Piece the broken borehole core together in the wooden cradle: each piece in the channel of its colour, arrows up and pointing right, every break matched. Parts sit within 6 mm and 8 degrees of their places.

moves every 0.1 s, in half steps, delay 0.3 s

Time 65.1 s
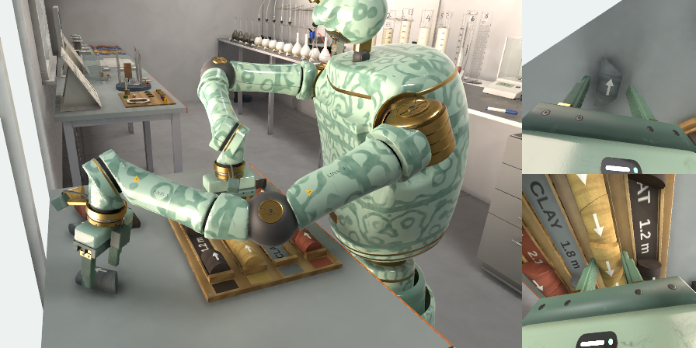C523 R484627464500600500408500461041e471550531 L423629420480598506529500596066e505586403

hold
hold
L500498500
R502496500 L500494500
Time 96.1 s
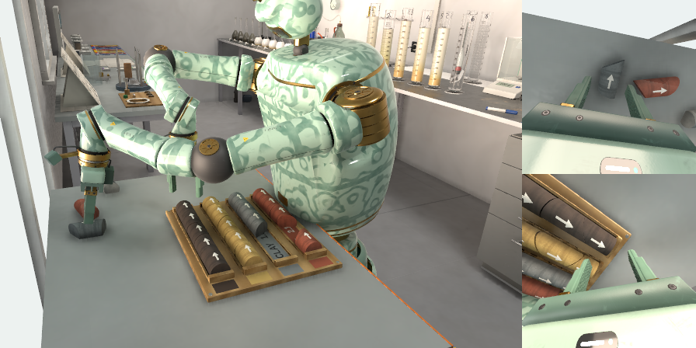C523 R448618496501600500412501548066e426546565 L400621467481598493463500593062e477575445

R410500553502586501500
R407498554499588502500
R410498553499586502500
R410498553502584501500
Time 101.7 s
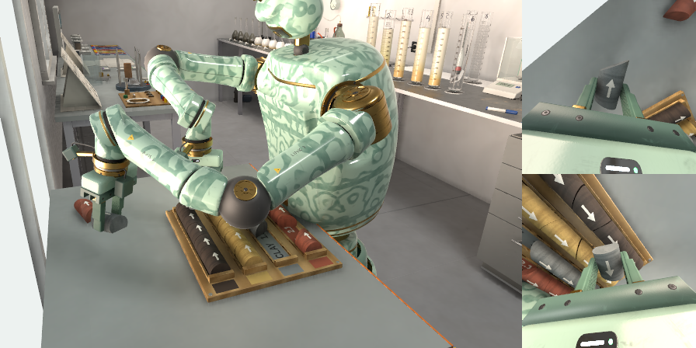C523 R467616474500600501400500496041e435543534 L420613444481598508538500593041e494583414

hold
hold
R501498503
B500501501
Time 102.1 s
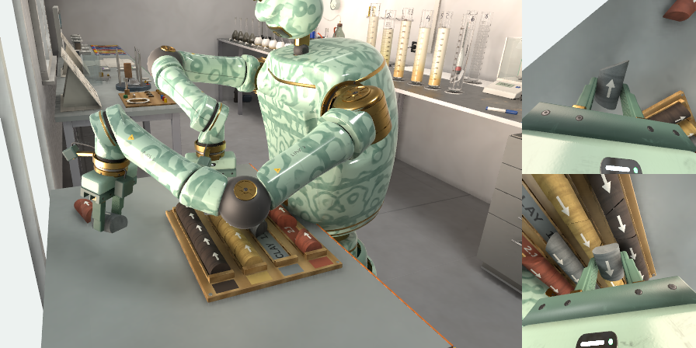C523 R472616470500600500402500480041e437542530 L420613444481598508538500593041e494583414

B496505508
B488514521
B480523535
B474530544
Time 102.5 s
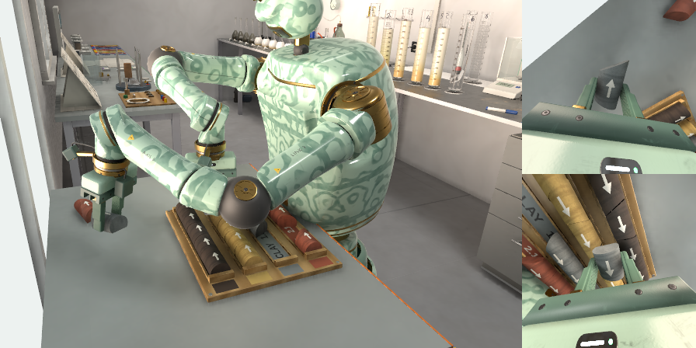C523 R473616470500600500402500480041e437542529 L420613443481598507537500593041e496583412

B472533548
B473531545
B478525538
B485518527
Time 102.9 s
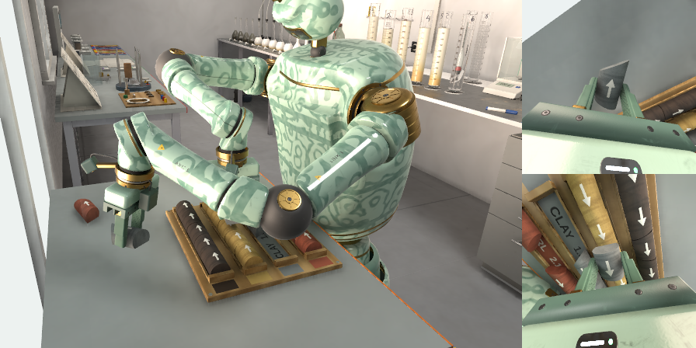C523 R489616458500600500404500471041e447542514 L439613426480598506528500596041e515583403

B493508512
hold
hold
hold
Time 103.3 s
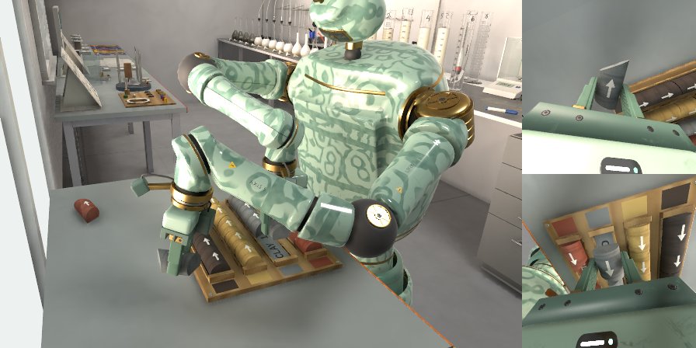C523 R511616444500600500408500460041e463542495 L465612407479598504517500599041e544583393

hold
hold
hold
R502506501
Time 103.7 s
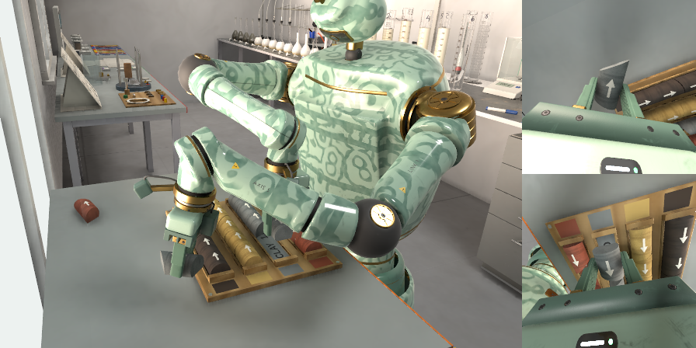C523 R511616444500600500408500460041e463542495 L465613407480598503517500599041e544583393

R504514501500502500500
R503526502
R502534501
R501538498
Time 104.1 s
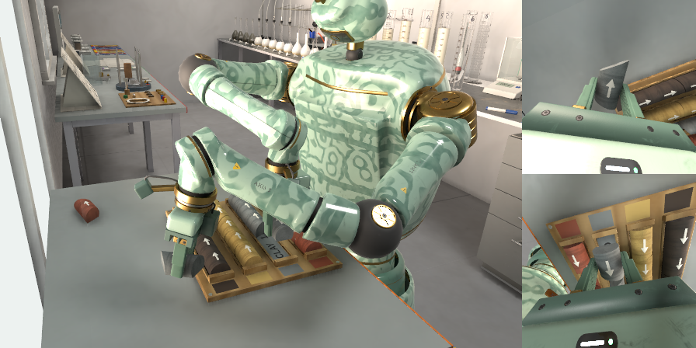C523 R511617444500600500409500460041e464543495 L466613407480598503517500599041e544583393

R501536498
R502528497
R502520497
R502512497
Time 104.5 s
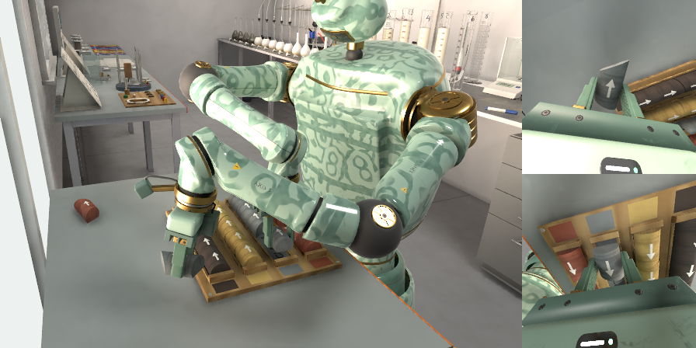C523 R512625444500600500408500460041e464549494 L466613407480598503517500599041e544583393

R503506500500500500515
hold
hold
hold
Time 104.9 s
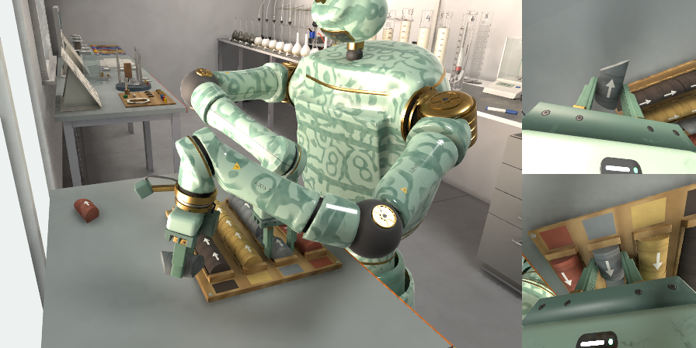C523 R512629443500600500408500460041e465551493 L466613407480598503517500599041e544583393

R500496503
R500478503
R500458503
R496450502
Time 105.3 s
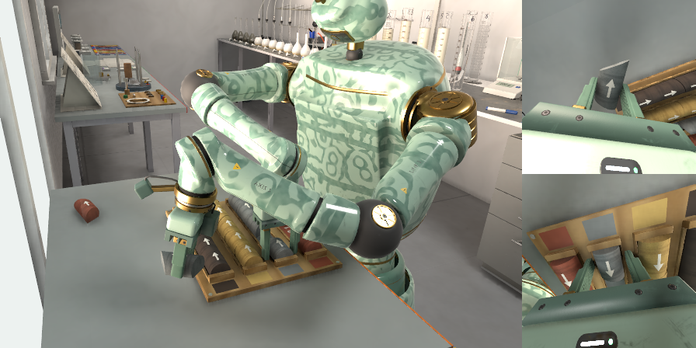C523 R512630443500600501408500460056e465551493 L466613407480598503517500599041e544583393

R488452506499500502510
R468468514500498500500
R442488522500496500500
R414496534500494500500
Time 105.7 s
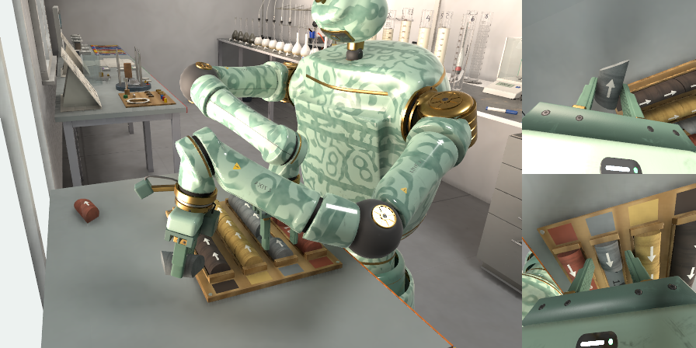C523 R512623444500600500408500460056e464546494 L466613407480598503517500599041e544583393

R394498542500492500500
R386498546500492500500
R386500546502494501500
R386500546502494501500
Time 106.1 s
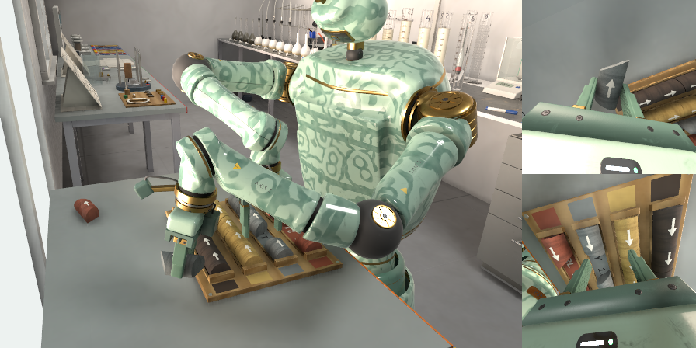C523 R496618449500600500410500457066e454542508 L466613407480598503517500599041e544583393

R386498546500492500500
R383498546499492502500
R386498546500494503500 L504498505500502500500
R387498544502494501500 L516500519500510500500
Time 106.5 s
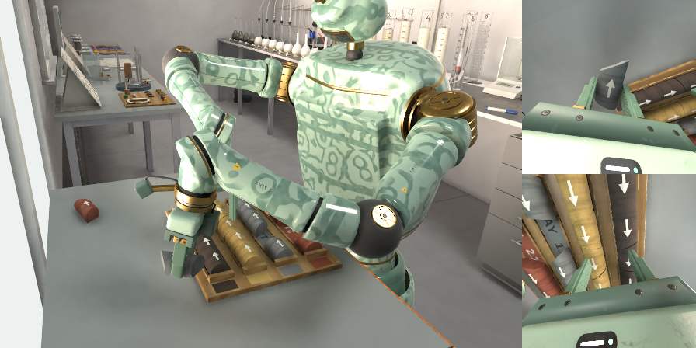C523 R470619459501600500412501452066e446541527 L466613407480598503517500599041e544583393

R387498544502492501500 L532502538500522500500
R386498546499492502500 L552506565500536500500
R385498548499494502500 L570508587501548498500
R384498545502494501500 L581508603501556498500
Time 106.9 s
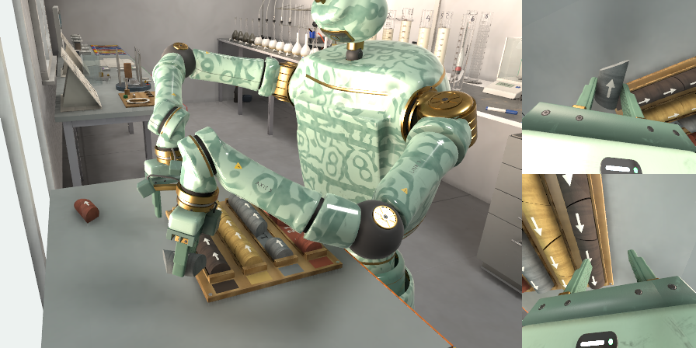C523 R445619469501600500415500447066e444541540 L468613410479598504522500598041e546585392

R384498545502492501500 L587506609501560498500
R385500543500492503500 L588502607502562497500e509518504
R387500544500492503500 L586500606502560497500
R402508538499494502500 L577504595501554498500
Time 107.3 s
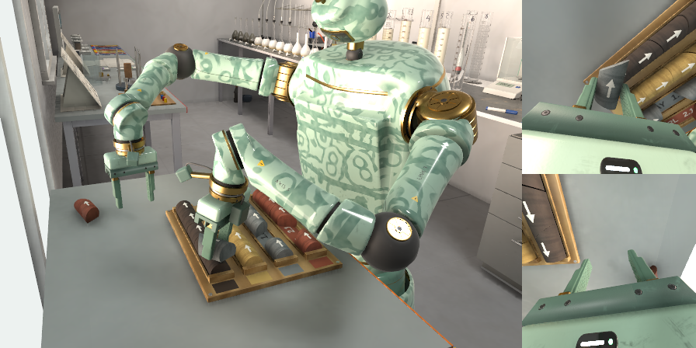C523 R419618479501600500418501443066e443543545 L483615429482598511556501583041e552589390

R422516530499494502500 L564508578501544498500
R443520521500496503500 L550512558501534498500
R466518510 L534512539501522498500
R485510504 L518506520501512498500
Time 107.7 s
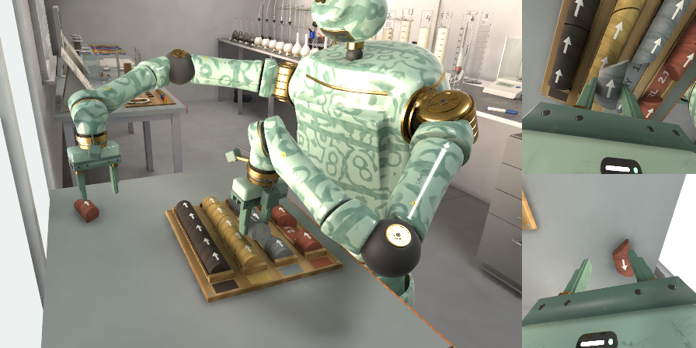C523 R396620489501600499421500439066e443548541 L500616450488598517585501553041e552592393

hold
hold
R501498498 L502498501
hold
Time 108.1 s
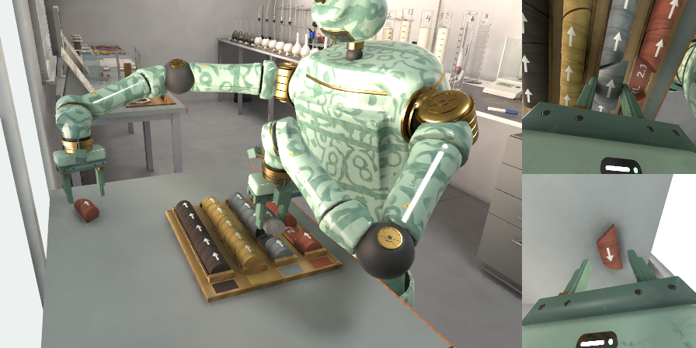C523 R389623491500600500422500438066e443551537 L506618457492598519592500540041e551594394

R502502497500498500500 L502502501
R503506492 L502508501
R502516494502498501500 L502516501
R502524497 L503524500e515530513
R502526501 L498528499e517534514
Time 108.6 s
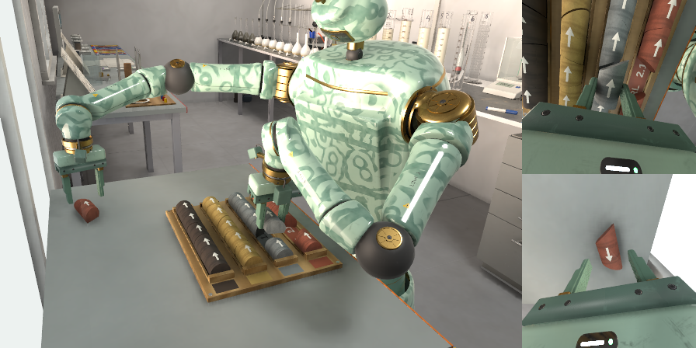C523 R389624491500600500422500437066e443552536 L506619457492598519592500540041e551594395

R502522501 L495526496
R500518500 L497520498
R500514500 L498514499
R502508501 L502510501499500502500
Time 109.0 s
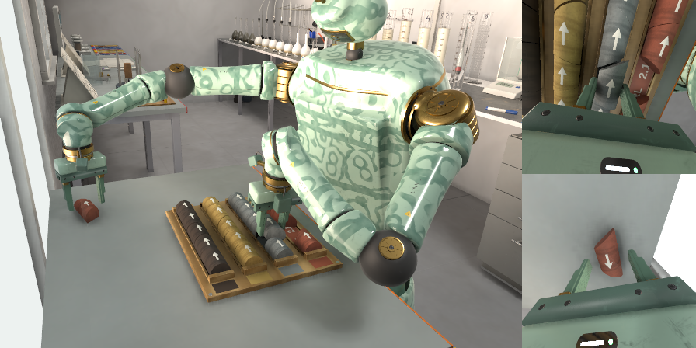C523 R390629490500600501423500437066e443555535 L506624457492598519592500540041e555601397

R502506501 L502506501
R502504501 L502504501
R500502500500500500467 L500502500500500500515
R500500500
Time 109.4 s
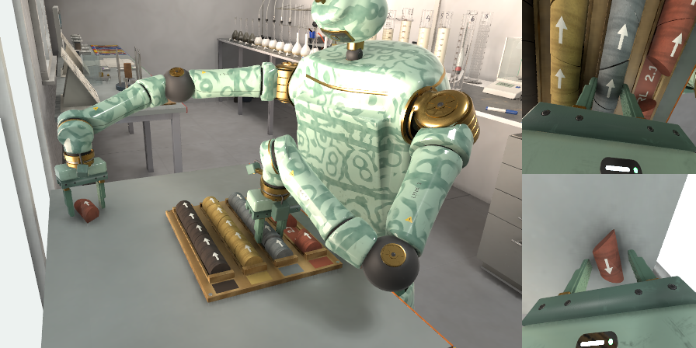C523 R390632490500600500423500437066e443557535 L505628457491598519592500540041e556603398

hold
hold
R503494500 L502496501
R502476501 L502478501
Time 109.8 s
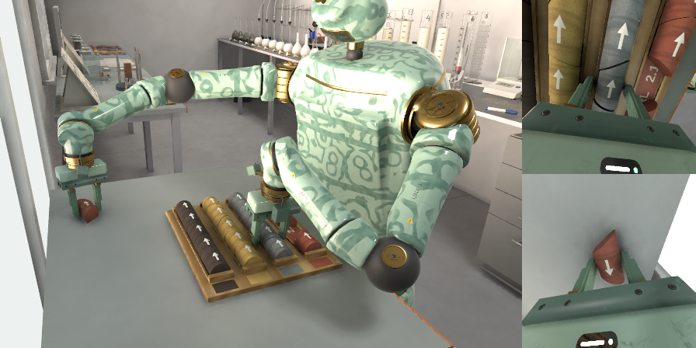C523 R390632490500600501423500437041e444557534 L505628457491598519592500540056e556603398

R502456501 L503458500
R507448500 L502450497500498500500
R516448499 L501452491500494500500
R537448492500502500500 L505464476500488500500
